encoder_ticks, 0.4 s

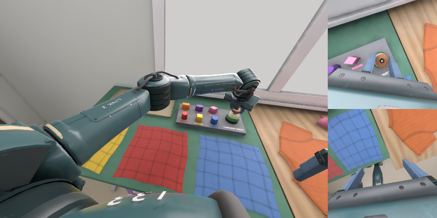R joints 106 69 -89 131 -76 98 -117, 328 -257 965, 0 0 -100, 0 -100 0, 110. L joints 85 -6 -87 49 -113 64 35, 638 -101 879, 46 -20 -87, -40 -92 0, 34. Torso joints 318. Base. Head 24 41. Camera 106 34 1253, 69 31 -66, 41 -91 0
3250,2834,1030,3535,1186,3160,713,110,3012,1974,1058,2602,758,2778,2452,34,318,0,0,2048,2323,2517

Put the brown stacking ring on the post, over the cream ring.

3250,2833,1030,3535,1186,3160,713,110,3001,1974,1052,2599,752,2767,2454,0,318,0,0,2048,2322,2517
